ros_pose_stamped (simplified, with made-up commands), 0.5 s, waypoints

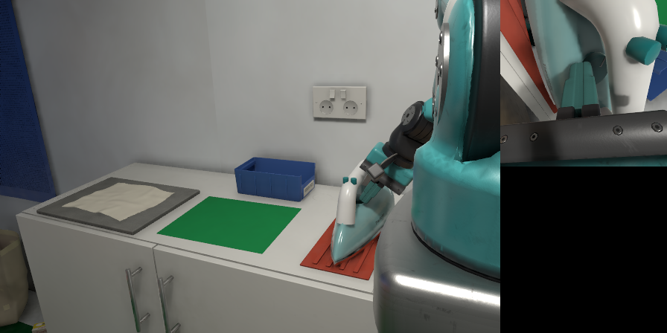R 455 -640 102, 54 0 -84, 84 1 54, 0. Camera 251 197 459, 47 -82 -32, -88 -48 -7
pose: {position: {x: 0.4550, y: -0.6398, z: 0.1018}, orientation: {x: 0.674, y: 0.682, z: 0.199, w: 0.203}}
gripper: {position: 0.0000}

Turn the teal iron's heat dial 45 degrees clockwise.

pose: {position: {x: 0.4426, y: -0.6379, z: 0.1255}, orientation: {x: 0.678, y: 0.680, z: 0.198, w: 0.199}}
